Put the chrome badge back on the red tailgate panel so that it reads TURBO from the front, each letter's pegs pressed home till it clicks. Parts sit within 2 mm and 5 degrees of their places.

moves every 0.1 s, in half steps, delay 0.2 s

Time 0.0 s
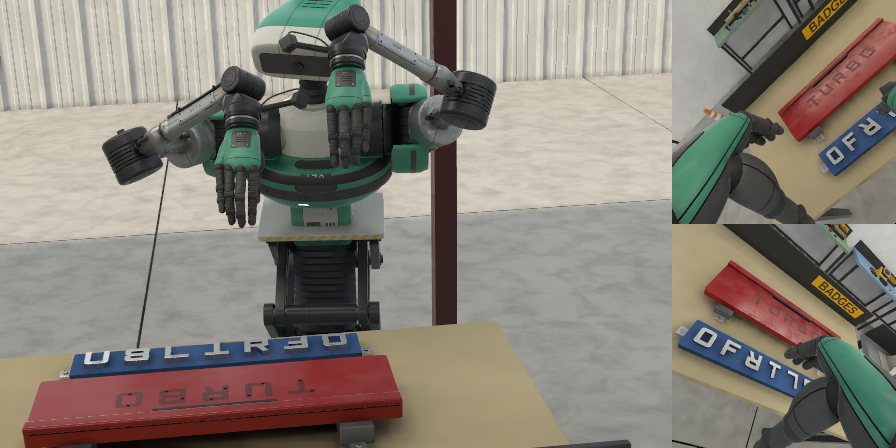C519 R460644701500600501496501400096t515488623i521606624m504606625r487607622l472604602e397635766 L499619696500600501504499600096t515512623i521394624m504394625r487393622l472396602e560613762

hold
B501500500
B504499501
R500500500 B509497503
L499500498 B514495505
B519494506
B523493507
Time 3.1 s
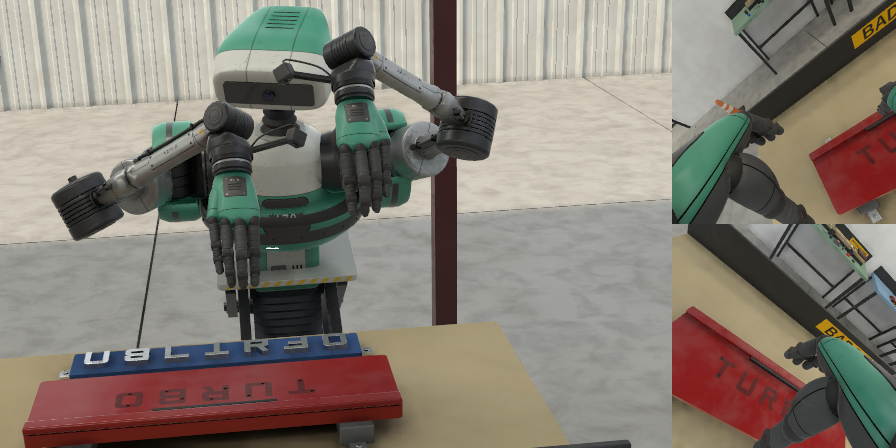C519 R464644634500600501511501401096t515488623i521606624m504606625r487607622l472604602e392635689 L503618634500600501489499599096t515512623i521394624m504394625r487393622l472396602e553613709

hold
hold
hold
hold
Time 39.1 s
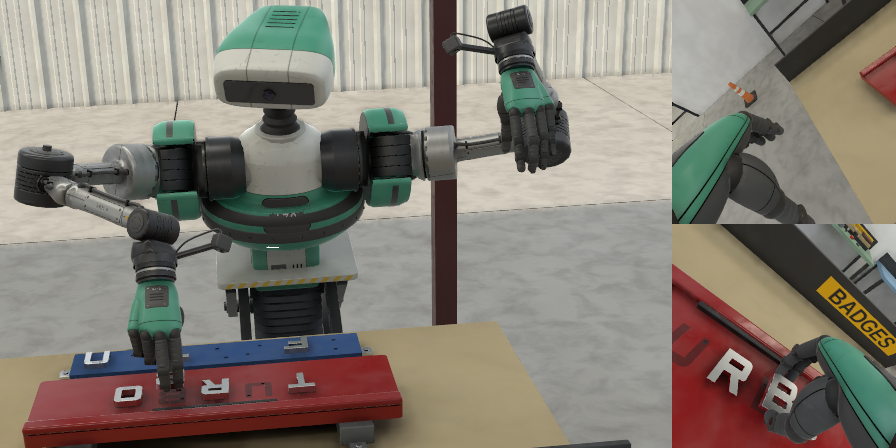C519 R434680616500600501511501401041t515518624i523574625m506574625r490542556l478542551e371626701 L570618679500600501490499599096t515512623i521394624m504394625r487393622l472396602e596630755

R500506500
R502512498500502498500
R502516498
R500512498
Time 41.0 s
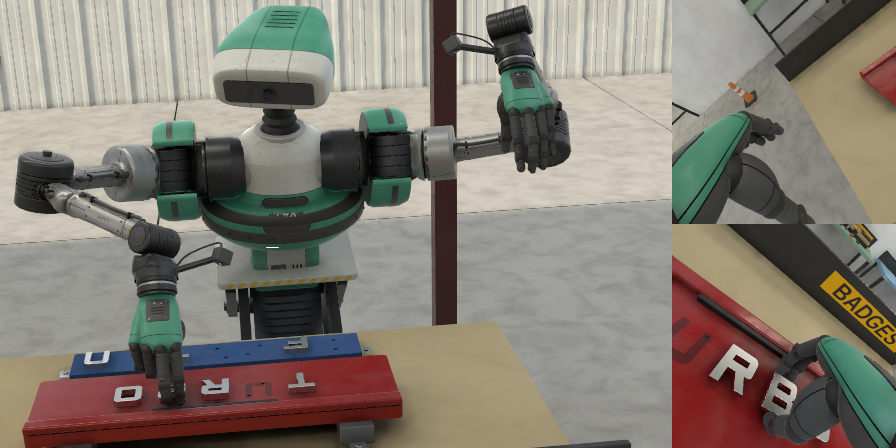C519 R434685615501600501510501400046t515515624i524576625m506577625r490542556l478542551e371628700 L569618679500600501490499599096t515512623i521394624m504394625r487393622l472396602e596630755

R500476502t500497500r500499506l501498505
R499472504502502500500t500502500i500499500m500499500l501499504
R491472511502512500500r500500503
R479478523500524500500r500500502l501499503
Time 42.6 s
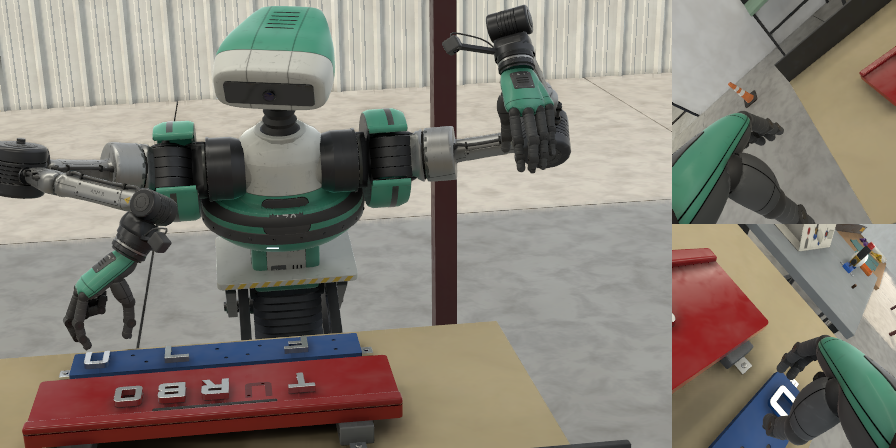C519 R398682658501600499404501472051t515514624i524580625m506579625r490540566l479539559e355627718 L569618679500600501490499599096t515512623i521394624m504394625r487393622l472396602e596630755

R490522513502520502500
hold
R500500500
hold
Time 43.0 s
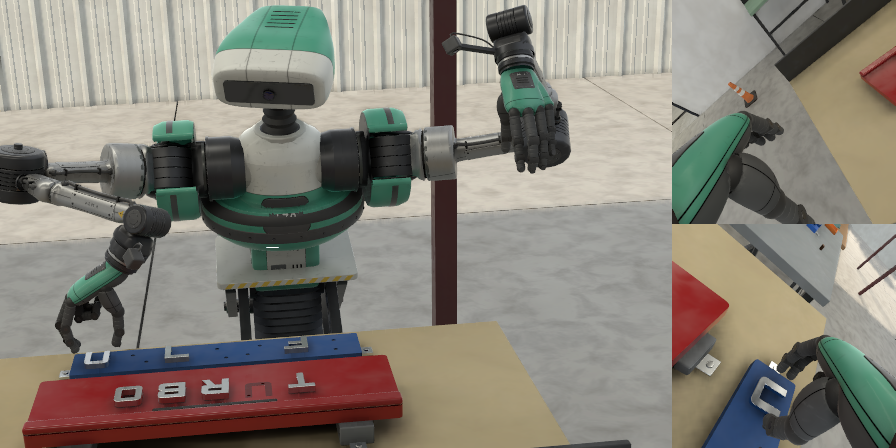C519 R395686662500600500401500489051t515514624i524580625m506579625r490540566l479539559e355629718 L569619679500600501490499599096t515512623i521394624m504394625r487393622l472396602e596630755

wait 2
R500510500
R500520500
R500526502
R500522502
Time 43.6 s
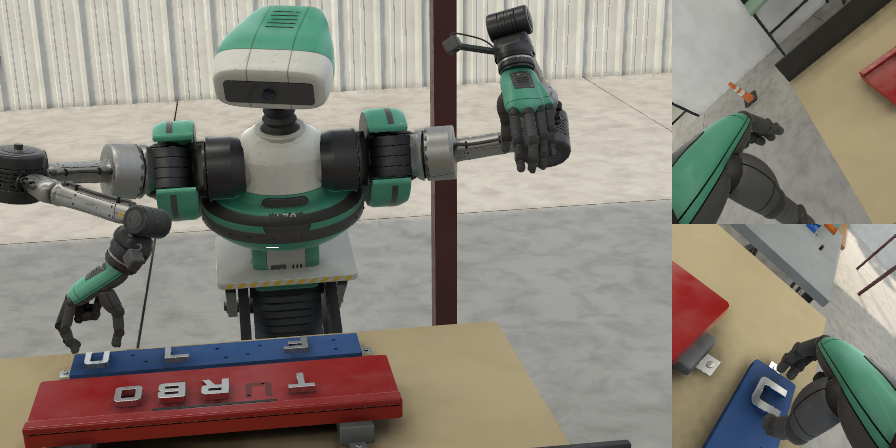C519 R395687662500600500401500489051t515514624i524580625m506579625r490540566l479539559e355629718 L570618679500600501490499599096t515512623i521394624m504394625r487393622l472396602e596630755

R500516500
R500510500t500503500i500497500m500497500
R500506500t500508500i500492500m500492500
R500504500t500512500i500488500m500488500
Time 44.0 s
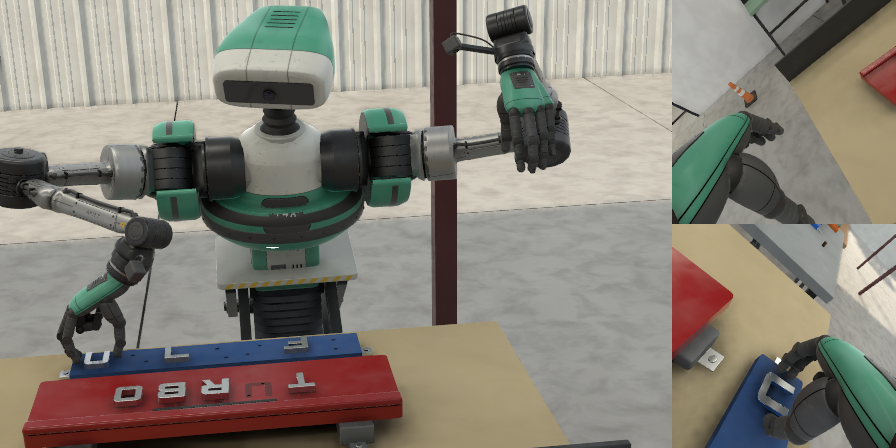C519 R395691662500600500401500489050t515514624i524579625m506579625r490540566l479539559e355630717 L569618679500600501490499599096t515512623i521394624m504394625r487393622l472396602e596630755

R500502500500502500500t500511500i500488500m500489500
Rt501500500i500499500m500499500
Rt501509498i499497499m500497498r500500499l500501499
Rt502518495i499493497m500493496r500500497l501500498
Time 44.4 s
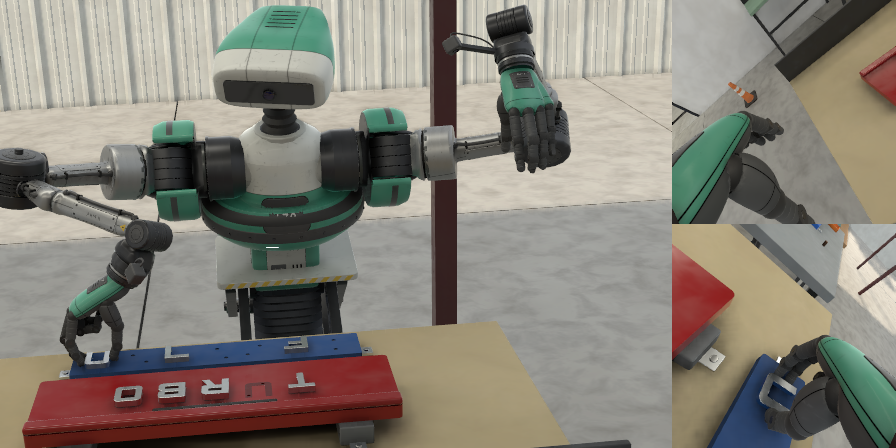C519 R395692662500600500401500490036t515520625i524571626m506571626r490540566l479539559e355631717 L569618679500600501490499599096t515512623i521394624m504394625r487393622l472396602e596630755

Rt502523494i498489497m500490496l501500497
Rr500500497l501500497
Rt502522494i499487497m499488496r500500497
R500496500r500500497l500500498
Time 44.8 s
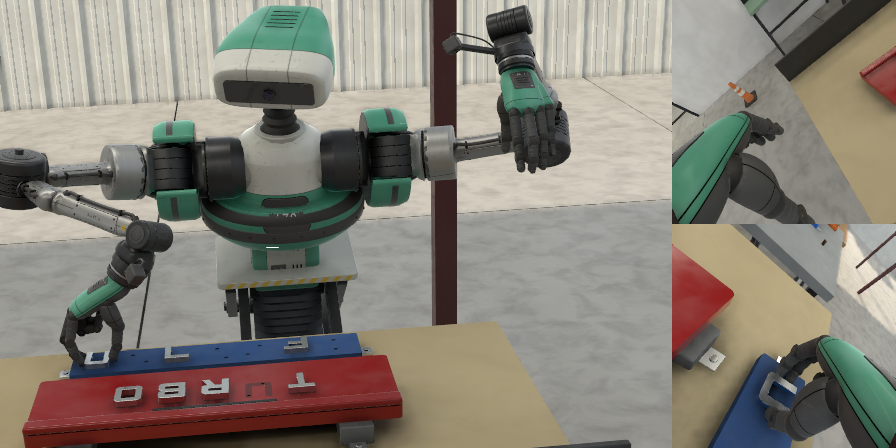C519 R395692662500600500401500490035t515522624i524572625m506571625r490540563l479539557e355631717 L570618679500600501490499599096t515512623i521394624m504394625r487393622l472396602e596630755

R500490500r500500497l500500498
R500480500
R502474500500498500500r500501497l500501498
R506472497500486500500
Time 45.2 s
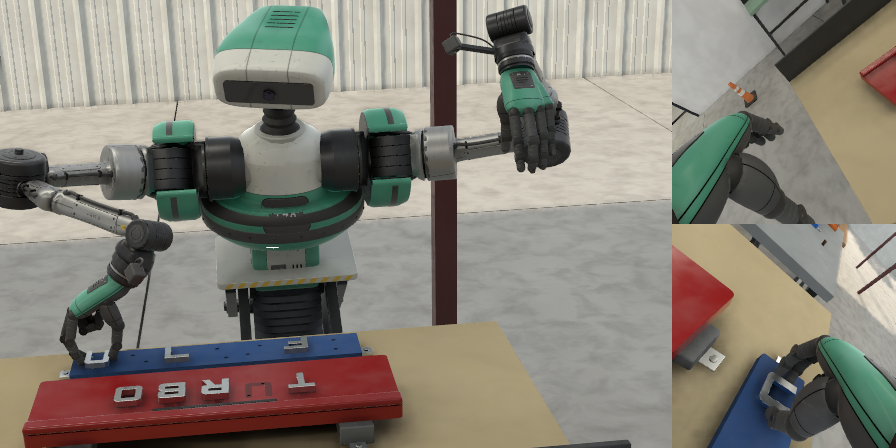C519 R395691662500600500401500490035t515522624i524571625m506571625r490540560l479539554e355630717 L569618679500600501490499599096t515512623i521394624m504394625r487393622l472396602e596630755

R513472492500470500500
R530470482500450500500m500489497r500501498l500501499e501486506
R549470471500432500500e502484502
R563472461498418500500e504488499
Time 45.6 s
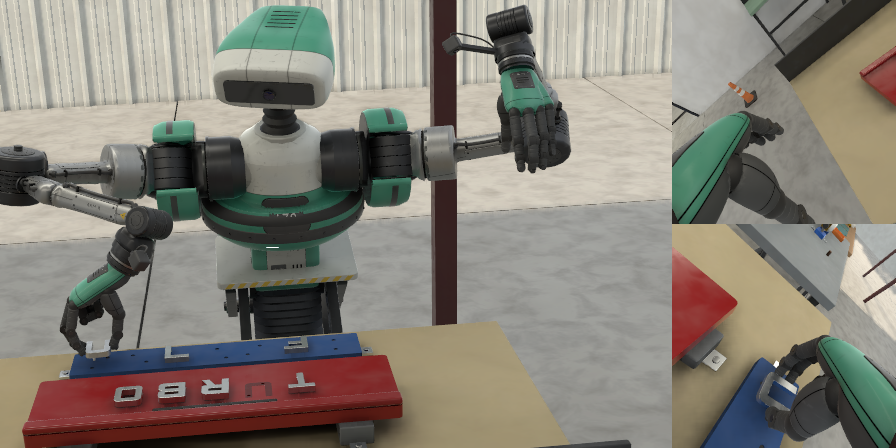C519 R397685661500600500403500476035t515522624i524571625m506571625r490541557l479540552e354629718 L569618679500600501490499599096t515512623i521394624m504394625r487393622l472396602e596630755

R571476456498410500500t501522494r499501499l500501499e500490502
R575482456498406500500
R574482454498404500500
R574486454500404498500
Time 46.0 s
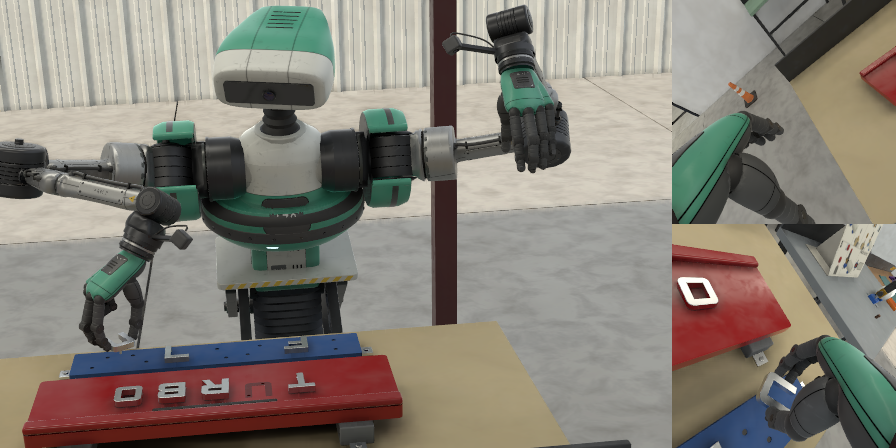C519 R410680653500600501432500426035t515522624i524571625m506571625r490542556l478541551e355626718 L570618679500600501490499599096t515512623i521394624m504394625r487393622l472396602e596630755

R576488453500404498500e505500493
R576490451498404498500e510498487
R576490451498404498500e517498478
R574494452498406498500e526502466
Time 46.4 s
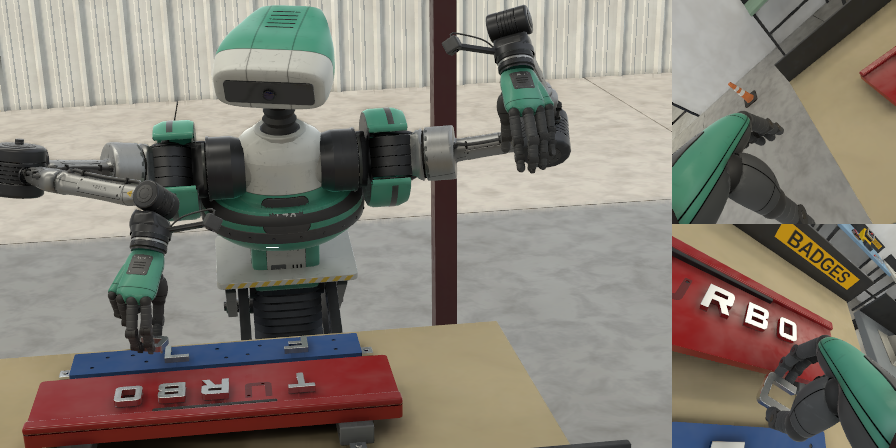C519 R425678643499600501493501400035t515522624i524571625m506571625r490543556l478542551e357626716 L569619679500600501490499599096t515512623i521394624m504394625r487393622l472396602e596630755

R576494451498406498500e537502457
R576496451500406498500e549508445
R576498451500406498500e564516435
R576502449500406498500
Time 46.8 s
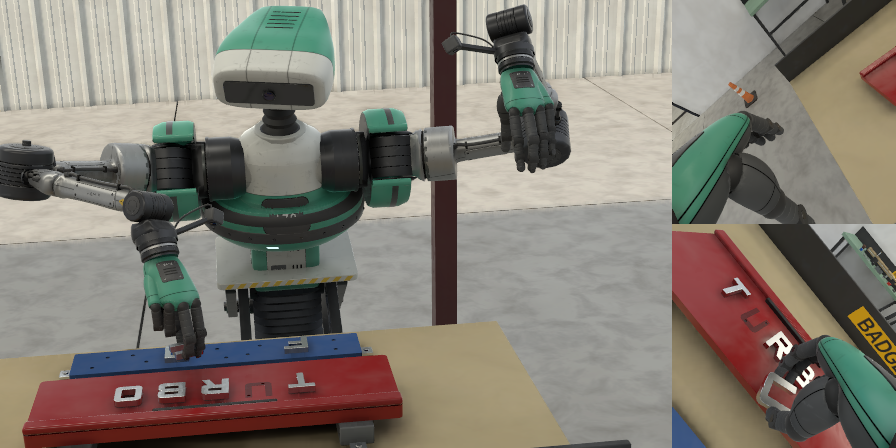C519 R441677634498600501556501417035t515522624i524571625m506571625r490543556l478542551e364626707 L569618679500600501490499599096t515512623i521394624m504394625r487393622l472396602e596630755

R576504451500406498500t503523494
R571508456500412498500
R563510461498420498500
R547512472498438498500
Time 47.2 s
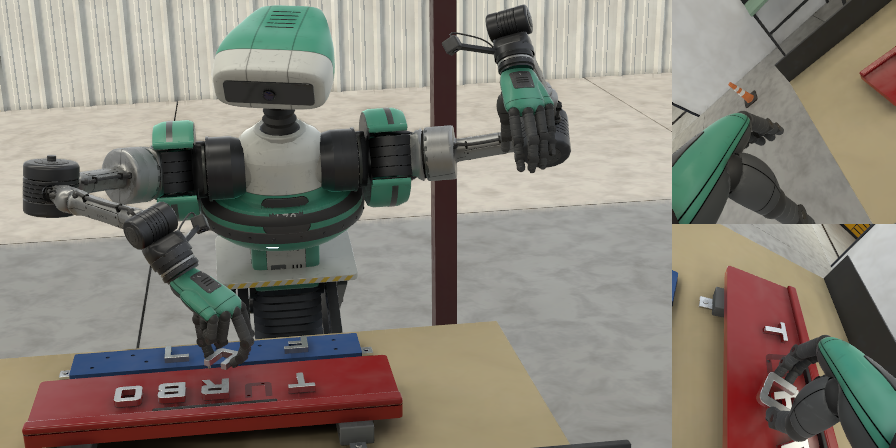C519 R456677624499600501595502469035t515522624i524571625m506571625r490543556l478542551e384633692 L569618679500600501490499599096t515512623i521394624m504394625r487393622l472396602e596630755

R530514482500456498500
R513508492498478500500
R504504497
hold
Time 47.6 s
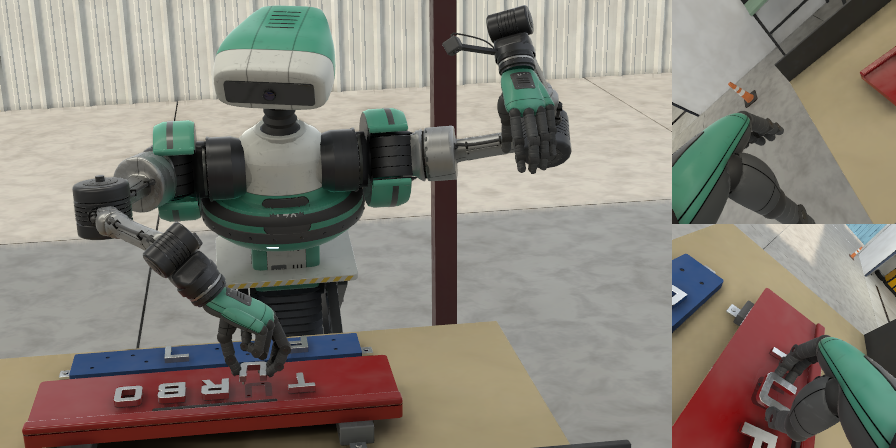C519 R465679619500600501600500507035t515522624i524571625m506571625r490543556l478542551e400636686 L570619679500600501490499599096t515512623i521394624m504394625r487393622l472396602e596630755

hold
R502506500502500500500
R504512499502498500500
R502514502
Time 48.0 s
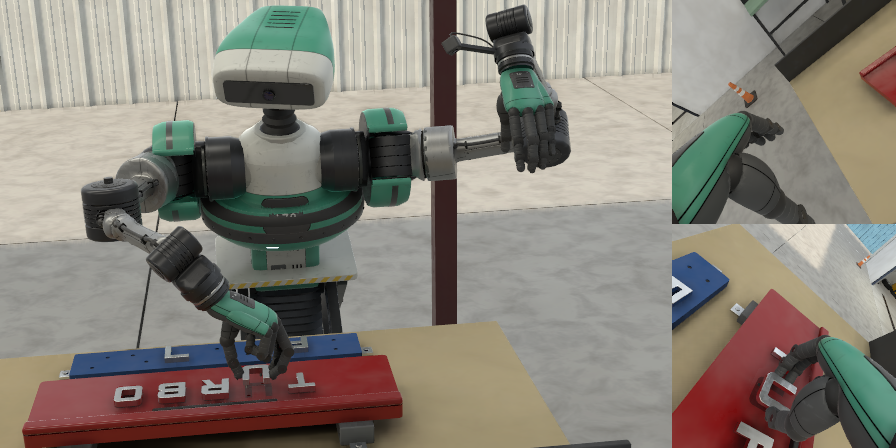C519 R465680619499600500599501510035t515522624i524571625m506571625r490543556l478542551e403637686 L569618679500600501490499599096t515512623i521394624m504394625r487393622l472396602e595630755

R498512500
R498510500
R500510500
R500508500
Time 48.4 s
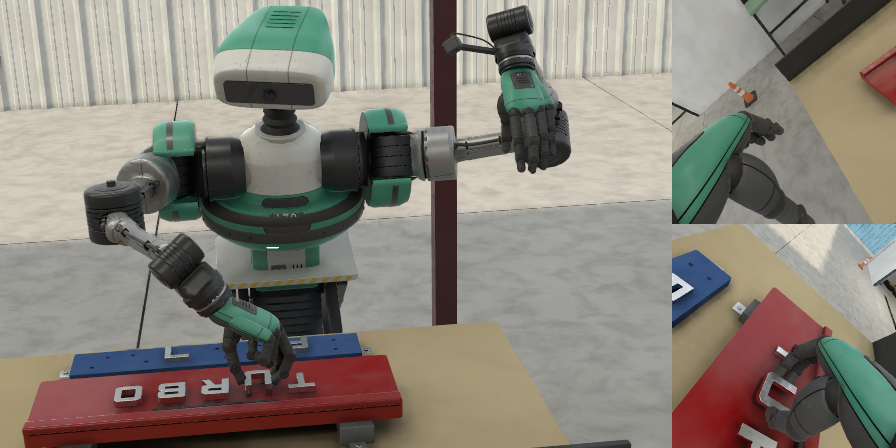C519 R465682619500600501599500511035t515522624i524571625m506571625r490543556l478542551e403638686 L570619679500600501490499599096t515512623i521394624m504394625r487393622l472396602e596630755

R500508500
hold
hold
hold
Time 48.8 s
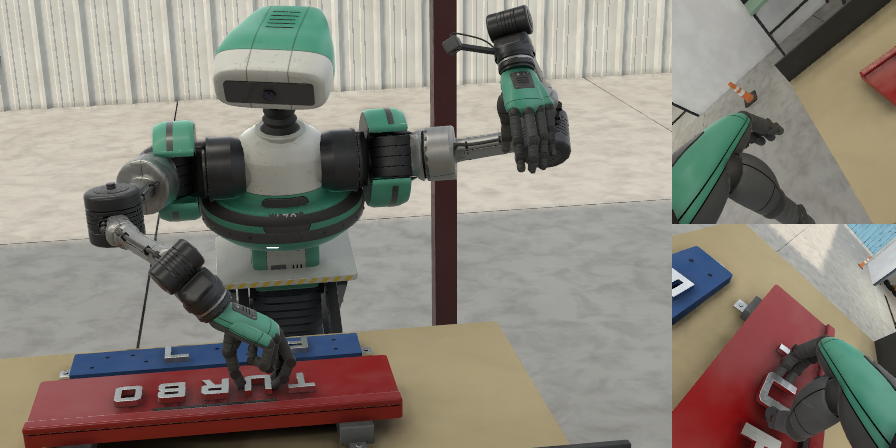C519 R466684619500600501599500511035t515522624i524571625m506571625r490543556l478542551e403639686 L570618679500600501490499599096t515512623i521394624m504394625r487393622l472396602e596630755

Rt501512498i499494499m500494499
Rt499500500i500499500m500499500
R500498500t500499500i500501500m500501500
Rt500499500i500502500m500502500
Rt500499500i500502500m500502500
Rt500498500i500503500m500503500
R500494502t500496500i500504500m500504500r500500503l500499503e500490498
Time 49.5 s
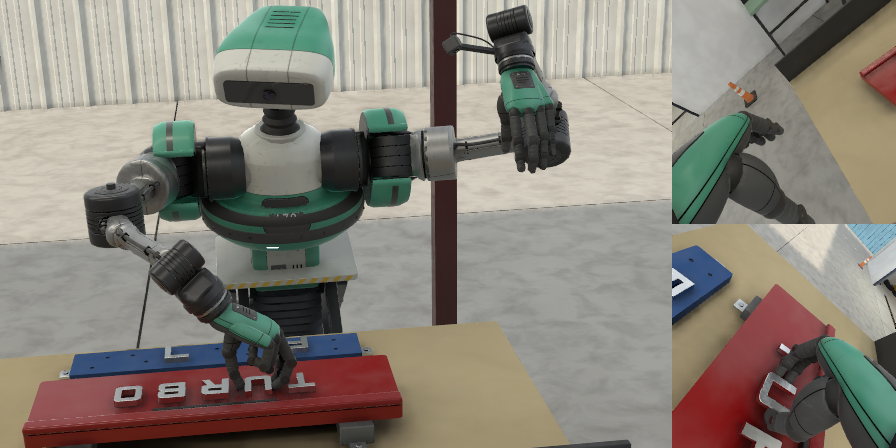C519 R465684619500600500599500511040t515519624i524574625m507574626r490543556l478542551e403639686 L570618679500600501490499599096t515512623i521394624m504394625r487393622l472396602e596630755

R500486502t500497500r500499504
R500476500i499502500r500498507l501498506
R500472500t500504500i499497500m500496500r500498508l501498507
R502476502t500506500i500495500m500494500l501499505
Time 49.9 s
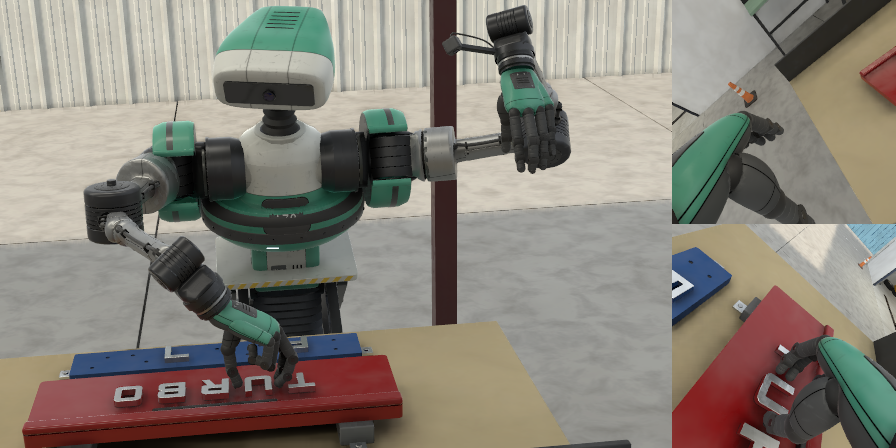C519 R465682619499600500599500511047t515516624i524577625m507577626r490541560l478540555e403637686 L570618679500600501490499599096t515512623i521394624m504394625r487393622l472396602e595630755

R504484501500502500500i500495500m500494500
R512490502500506500500t500505500i500495500m500494500
R519490504500508500500t500504500i500495500m500494500
R525492505500508500500t500504500i500495500m500494500
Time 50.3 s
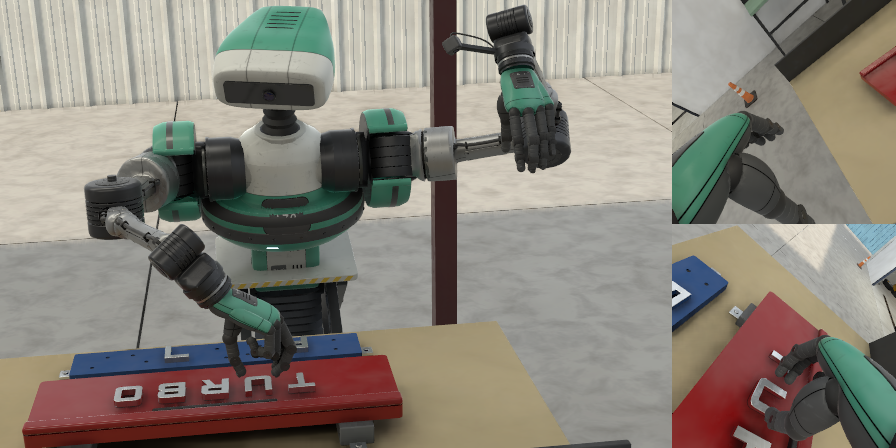C519 R467678619500600500600500509034t515522624i524572625m507570626r490540566l479539560e404636686 L569618679500600501490499599096t515512623i521394624m504394625r487393622l472396602e595630755

R529494504500508500500t500504500i500495500m500494500
R531498504500510500500t500505500i500495500m500494500
R531498504500510500500t500505500i500495500m500494500
R531500506500510500500t500505500i500495500m500494500
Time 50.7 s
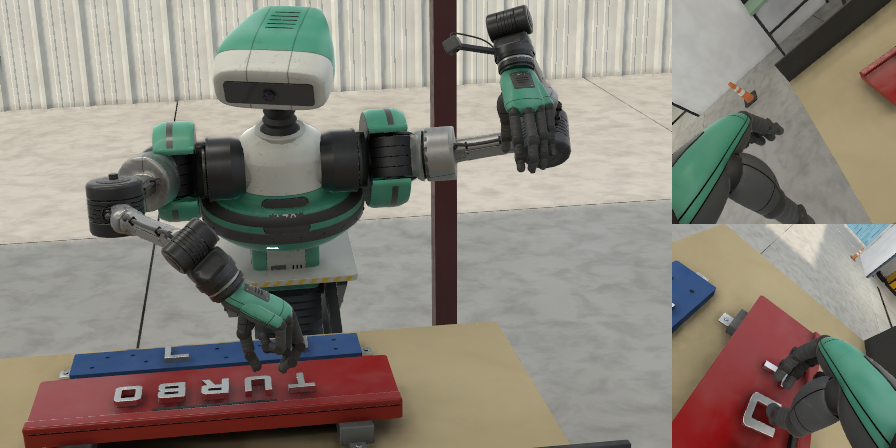C519 R472677619499600501600501503022t515527625i524565625m507562626r490540566l479539560e405635686 L570618679500600501490499599096t515512623i521394624m504394625r487393622l472396602e595630755

R531502504500508500500t500505500i500495500m500494500
R529506504500508500500t500505500i500495500m500494500e508492501
R525508503500508498500t499505500i500494500m500494500e504494499
R516506502500506498500t499505500i500494500
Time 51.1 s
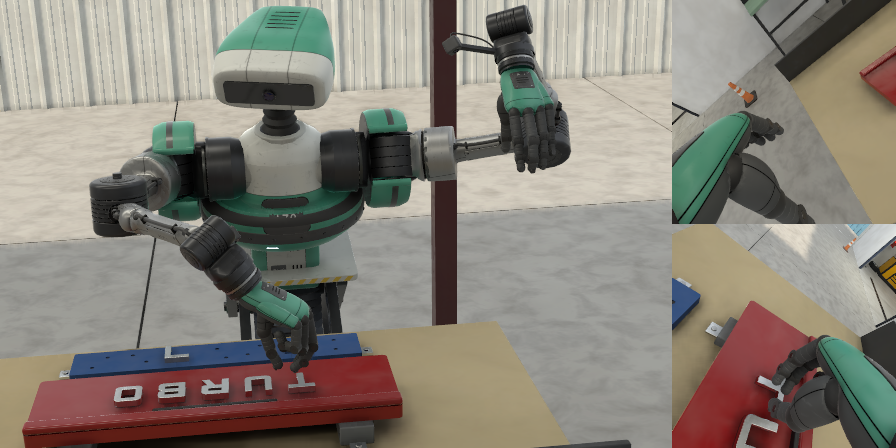C519 R478678620499600501600501497009t516533625i524559626m507555626r490540566l479539560e407634685 L569618679500600501490499599096t515512623i521394624m504394625r487393622l472396602e595630755

R508508501500504500500t500505500i500494500m500497499
Rt500506500i500495500
R500502502t500506500
Rt500505498i499496498m499498499r500500499
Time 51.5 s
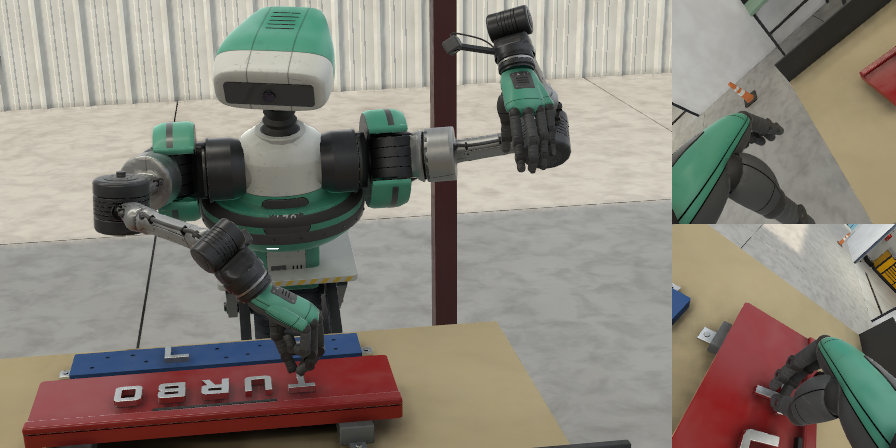C519 R481679620499600501600501493000t515539625i524552626m507550625r490540566l479539560e407634685 L569618679500600501490499599096t515512623i521394624m504394625r487393622l472396602e595630754

Rt501506497i499496498m499497498r500500498l500500498
Rt500503498i499498499m500498499r500500497
R500502500t501504499m500498499l501500497
R500510500r500501498l501501498
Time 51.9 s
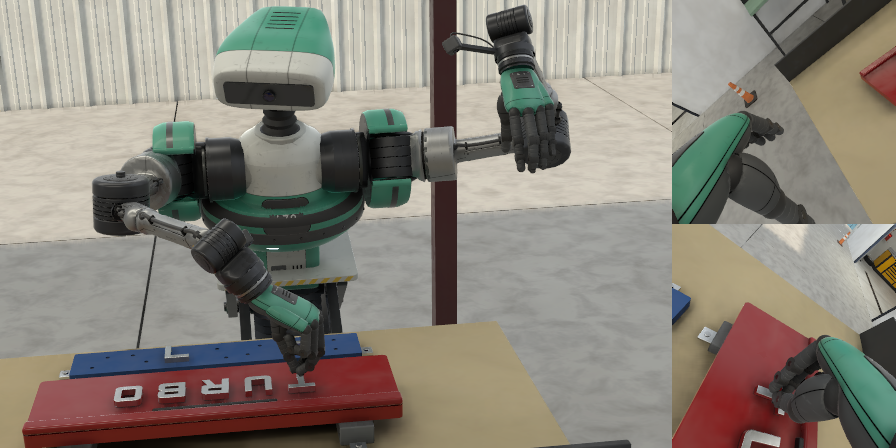C519 R481679621499600501600501493000t515541624i524550625m506550625r490540564l478539558e407634685 L569618679500600501490499599096t515512623i521394624m504394625r487393622l472396602e595630754

R500518500r500501498l501501498
R500524502r500501498
R500524500l500500499
R498530500
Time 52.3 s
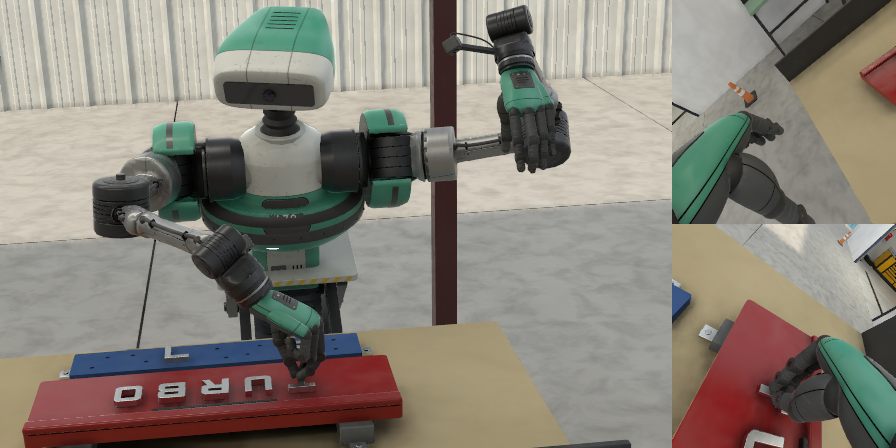C519 R481682621500600501600500493000t515541624i523550625m506550625r490541562l479540556e406636685 L570618679500600501490499599096t515512623i521394624m504394625r487393622l472396602e595630754

R496536501
R496536499t501508497i500498499m500498499
R494530499t502511496i500498499m500497499r500501498l500500499
R494518499t502513496i499498499m500497499l500501498
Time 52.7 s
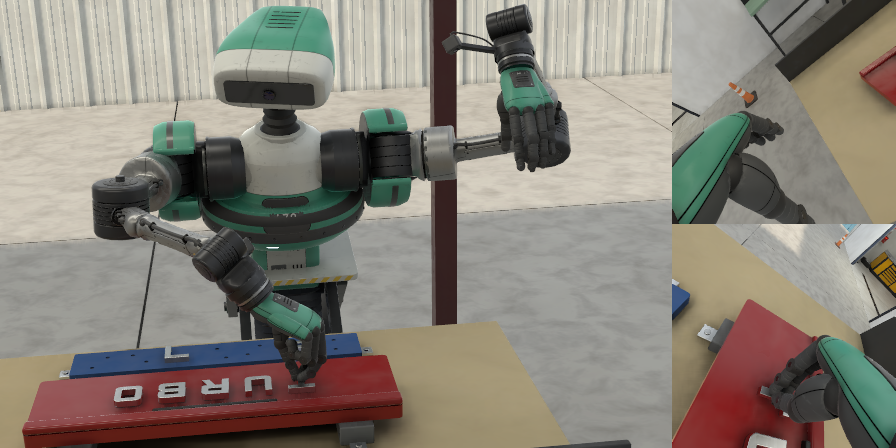C519 R481683621501600500600499493000t514540625i523548624m506549624r490541561l478540555e406636685 L570618680500600501490499599096t515512623i521394624m504394625r487393622l472396602e596630755

R494504499t502513496i499497499m500496499r500501497
R494490499t502513495l501501498
R494480499500506500500r500501498l500501498
R494478501500518500500t501511496r500501498
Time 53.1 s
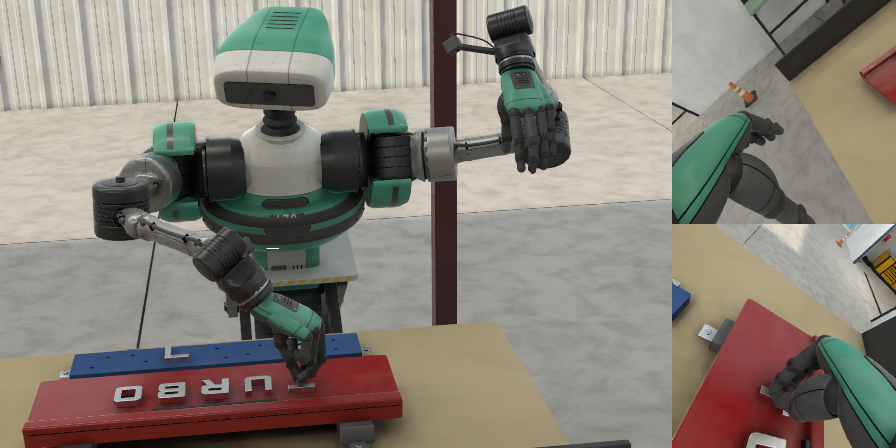C519 R481682621499600501600501494000t515542624i523549625m507549625r490542558l478541553e406636685 L570619679500600501490499599096t515512623i521394624m504394625r487393622l472396602e595630754

R488484502500534500500t501512496m499495497e461474509
R480490501500552500500e446466515
R471494498500568500500e438456522
R467496498500582500500t501511496
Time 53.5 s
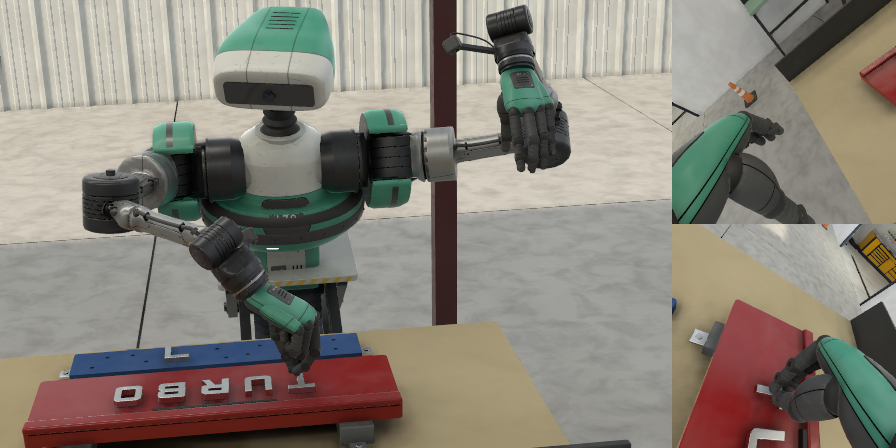C519 R478679620499600501596501471000t515542624i523549625m506549625r490543556l478542552e399632687 L570618679500600501490499599096t515512623i521394624m504394625r487393622l472396602e595630754

R466498499500588498500t501505498i499498499m500498499r500501498l500500499
R468496500500590498500t500503499i500499500m500499500r500500501l501499500
R468498500502588498500t501503499m499500500r500499503l501499502e503434522
R469500498502584500500r500498504l501499503
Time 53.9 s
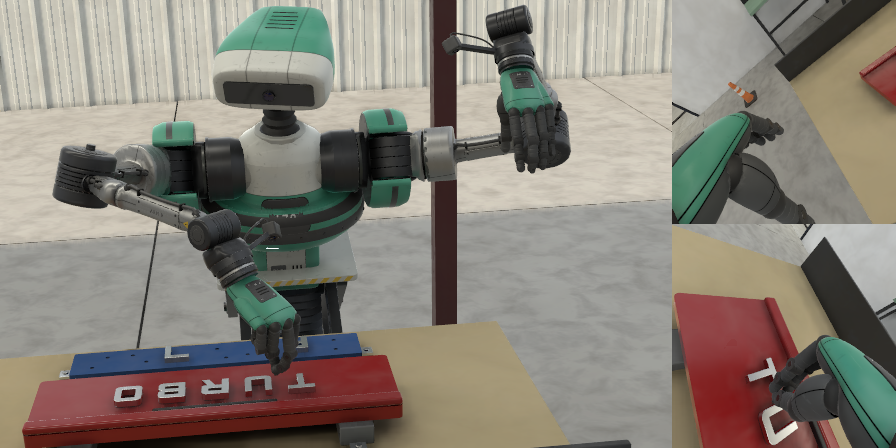C519 R471679620500600500563500423000t515542624i524550625m507550625r490543556l478542551e391620692 L569618679500600501490499599096t515512623i521394624m504394625r487393622l472396602e595630754

R473502498500572500500t501503498l501499503
R482504498500556500500t501503499m500499499r500499502
R488504500500536500500t500504499i499498499m501498499
R496504501500518502500
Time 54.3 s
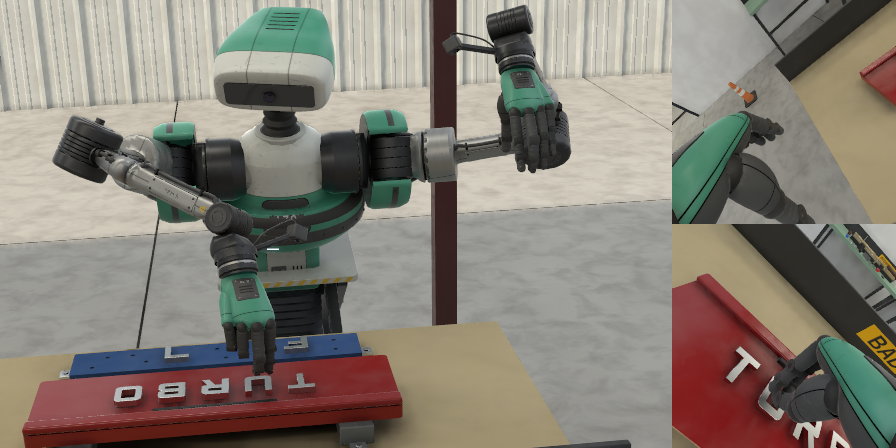C519 R466679620501600500518500402000t515541624i524550626m506550625r490541560l479540554e394612694 L570618679500600501490499599096t515512623i521394624m504394625r487393622l472396602e595630754

R500500500
hold
hold
hold
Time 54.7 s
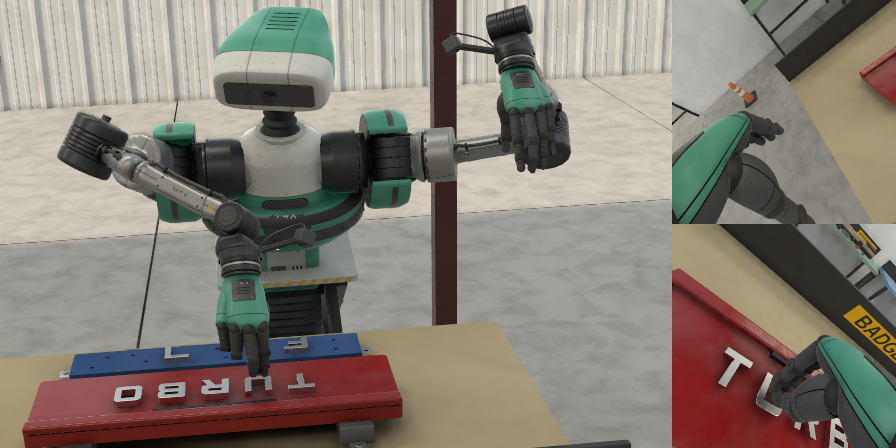C519 R465680619500600500510500401000t515541624i524550625m507550625r490541561l479540555e395611694 L570618679500600501490499599096t515512623i521394624m504394625r487393622l472396602e595630754

R498508500
R498516500502500500500
R498524500
R500524500
R500526502e506502497
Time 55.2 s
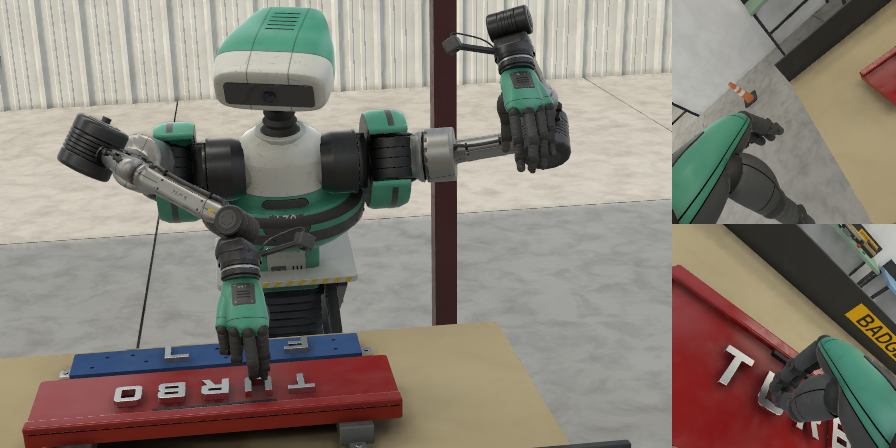C519 R465682619500600501510501401000t515541624i524550625m507550625r490541561l479540555e395612694 L569618679500600501490499599096t515512623i521394624m504394625r487393622l472396602e595630754

R498534502t501504498
R498534502502500502500t501509497i499497499m499497499
Rt502514495i499495498m499496498r500501498l500501499
R499522504i499496498r500501497l500501498
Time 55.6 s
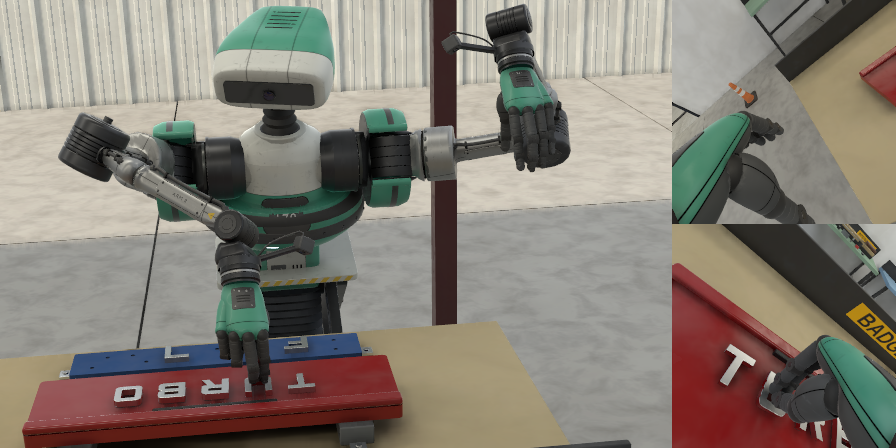C519 R465683619501600499510499401000t515541624i523548625m506548624r490541561l479540555e396612694 L569618680500600501490499599096t515512623i521394624m504394625r487393622l472396602e595630754

R499508504t502513495
R499492504r499501498l500501498
R494480503r499501498l500501498
R472474500
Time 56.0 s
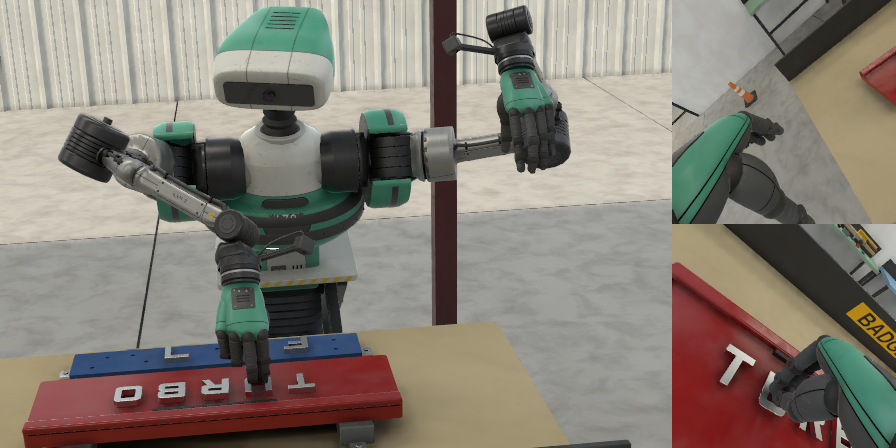C519 R465683619500600500510500400000t515543624i524549625m506549624r490542558l479541553e396612694 L569619679500600501490499599096t515512623i521394624m504394625r487393622l472396602e595630754

R443480496
R424494492t501503499i499498500m500499500r500501498l500500499e448498521
R426504490i499499500r500500501l500499501e452508517
R453512494t501502499i500499499m500499500r500499502l501499502e463520507
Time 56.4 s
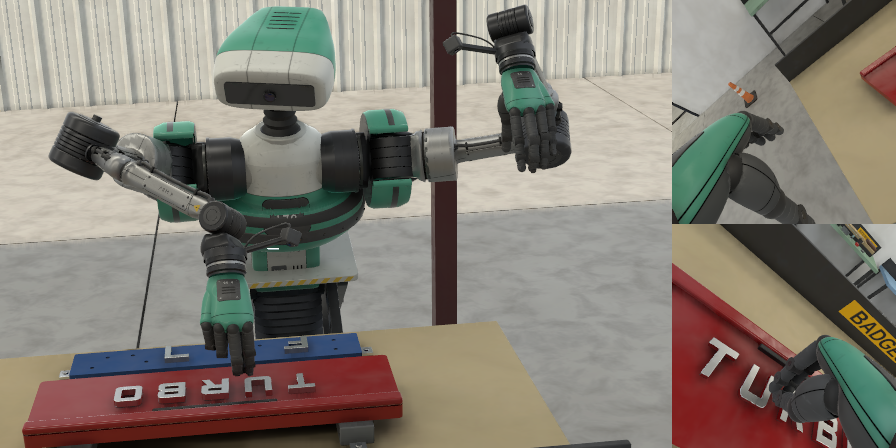C519 R458679619500600501510501401000t515543624i524550625m506549624r490543556l478542551e391611695 L570618680500600501490499599096t515512623i521394624m504394625r487393622l472396602e595630754

R481520496r500499503l501499503e481526496
R498522500r500499503
R502526500
R500524500l501500501
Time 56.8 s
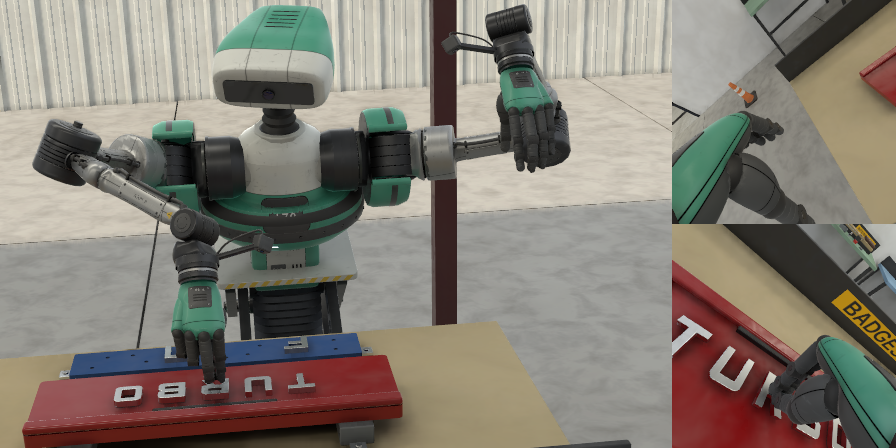C519 R449682618500600501510501401000t515540624i523548625m506549625r490542559l478541554e384615697 L569618679500600501490499599096t515512623i521394624m504394625r487393622l472396602e596630755

R500532502
R498534502t501507498i500502500
Rt502513496i500500499m500498499
R498520502t502515495i499498499m500497499r500500498l500500498
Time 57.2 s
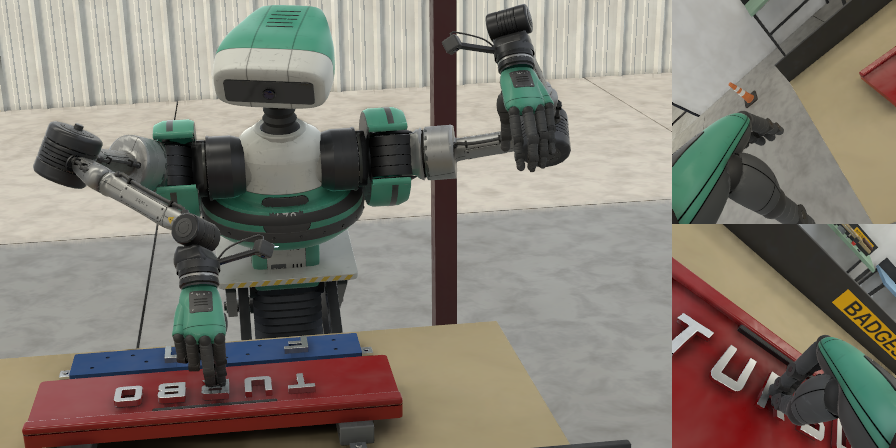C519 R450683617500600499510499401000t514539624i523546624m506547623r490542560l479541554e384616697 L569618680500600501490499599096t515512623i521394624m504394625r487393622l472396602e596630755

R498506502r500501497
R498492502
R494478503r500501498l500501498
R470472500
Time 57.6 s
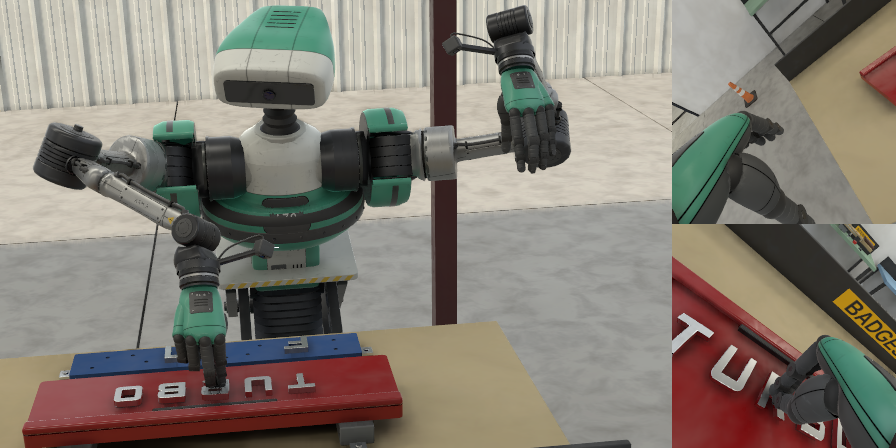C519 R450683617500600501510501401000t514541624i523546624m506548624r490542558l478541553e383616697 L570619679500600501490499599096t515512623i521394624m504394625r487393622l472396602e596630755

R441480498e463496523
R421494495r500500499e453506526
R425504494e459508524
R451508497
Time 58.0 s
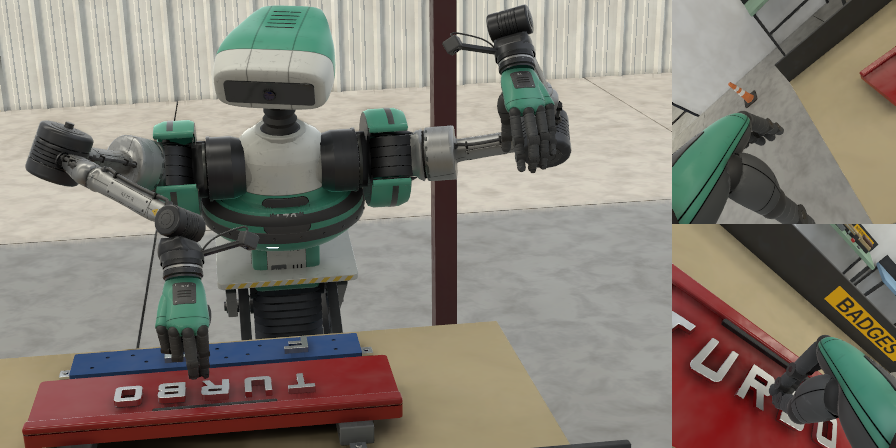C519 R440679617500600501510501401000t514541624i523546624m506548624r490543556l478542551e377615701 L570618680500600501490499599096t515512623i521394624m504394625r487393622l472396602e596630755

hold
R500498500t502510497i500499499m500498499r500501499l500501499
Rt501504499i501502501m500501501r500501500l501500500
Ri501503501r500499502l501499502
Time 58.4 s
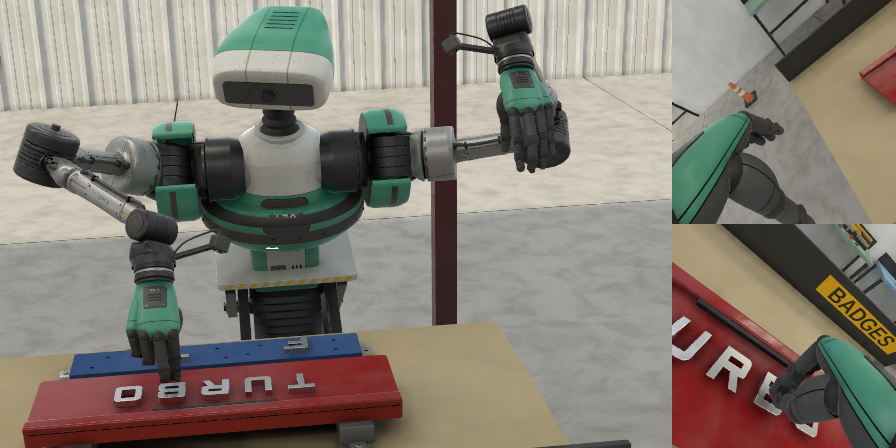C519 R433680616500600501510501401000t514541624i523546624m506548624r490543556l478542551e373616703 L569618679500600501490499599096t515512623i521394624m504394625r487393622l472396602e595630754

Rt500503499m500501500r500498504l501498503
Rt500503499l500499503
R500506500t500504499r500499503l500499503
R500514500
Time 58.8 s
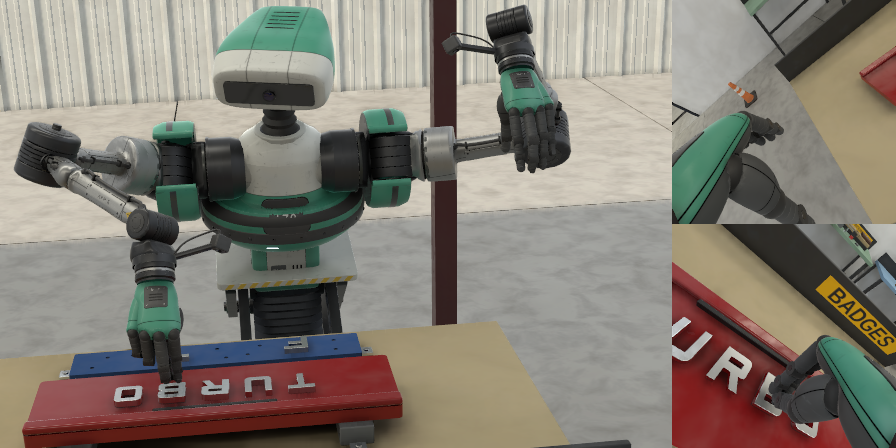C519 R433680616500600501510501401000t514540624i523548625m506549625r490541559l479540553e374616703 L569618679500600501490499599096t515512623i521394624m504394625r487393622l472396602e595630754

R500522500r500500501
R500526500m500499500
R500526502
R498532502t501507498i500500499m500499500
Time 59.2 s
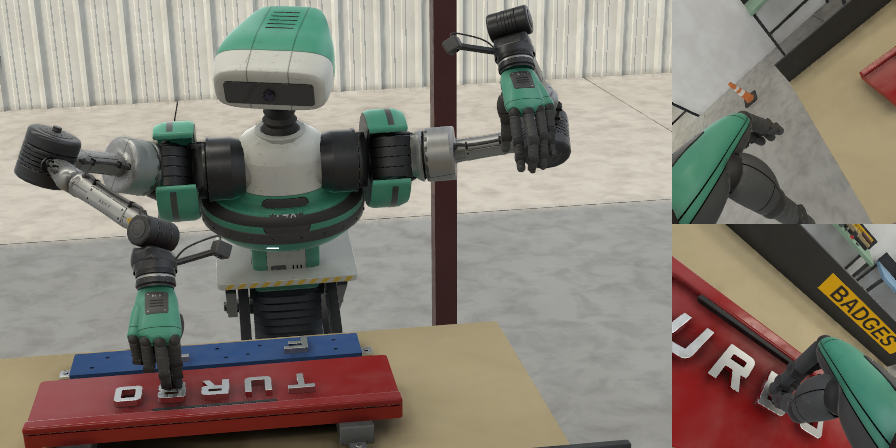C519 R434682616500600500510500401000t514541624i523548625m506549624r490541561l478540555e374618702 L569618679500600501490499599096t515512623i521394624m504394625r487393622l472396602e595630754

R498536502t501511496i500499499m500497499r500500499l501501499e495522495
Ri499498499r500501498l501501498e497524492
R499524504t502511496
R497510504t502512496r500501498l500501498
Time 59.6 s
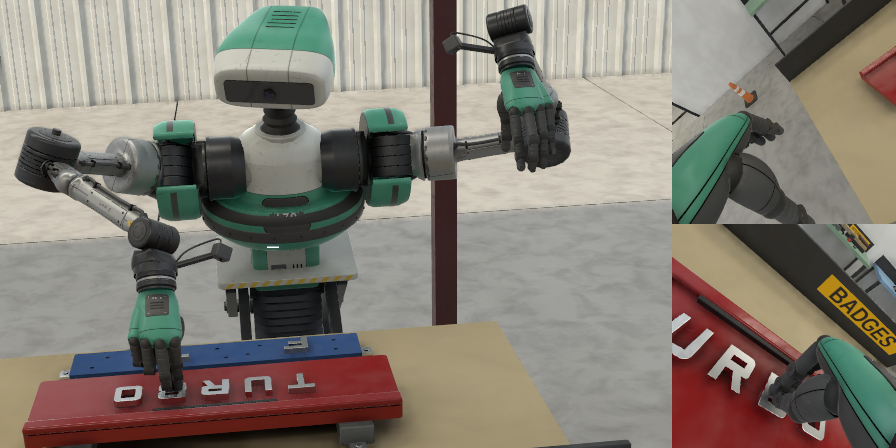C519 R434683616500600499510499401000t514540624i523546624m506548623r490541560l479540555e373619702 L570618680500600501490499599096t515512623i521394624m504394625r487393622l472396602e596630755

R497496504t502513496i499498499m500497499r499501498
R497482504
R474474499t502512496r500500498l500500499
R443476496t502509497i500499499m499498499r500500499
